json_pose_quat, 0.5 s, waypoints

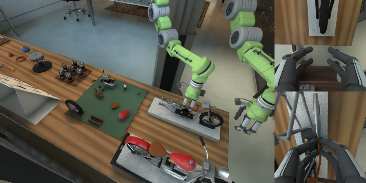R 537 -39 56, 17 -5 -98, -88 44 -17, 1, tips 18 -12 146, 18 5 146, -18 6 146, -18 -11 146. L 680 154 132, 0 0 -100, -91 42 0, 39, tips 19 27 147, 18 -28 146, -18 -27 147, -18 27 146. Base. Camera 989 -327 689, -66 1 -75, -1 100 2
{"right": {"position": [0.537, -0.039, 0.056], "rotation": [0.059, -0.526, 0.846, -0.066], "gripper": 0.001, "thumb": [0.018, -0.012, 0.146], "index": [0.018, 0.005, 0.146], "middle": [-0.018, 0.006, 0.146], "ring": [-0.018, -0.011, 0.146]}, "left": {"position": [0.680, 0.154, 0.132], "rotation": [0.001, 0.536, -0.844, 0.002], "gripper": 0.039, "thumb": [0.019, 0.027, 0.147], "index": [0.018, -0.028, 0.146], "middle": [-0.018, -0.027, 0.147], "ring": [-0.018, 0.027, 0.146]}, "base": [0.000, 0.000, 0.000]}

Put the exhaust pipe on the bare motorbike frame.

{"right": {"position": [0.537, -0.039, 0.053], "rotation": [0.058, -0.525, 0.847, -0.060], "gripper": 0.004, "thumb": [0.018, -0.014, 0.146], "index": [0.018, 0.006, 0.146], "middle": [-0.018, 0.007, 0.146], "ring": [-0.018, -0.012, 0.146]}, "left": {"position": [0.679, 0.154, 0.132], "rotation": [0.003, 0.536, -0.844, 0.003], "index": [0.018, -0.027, 0.147], "middle": [-0.018, -0.027, 0.146]}, "base": [0.000, 0.000, 0.001]}
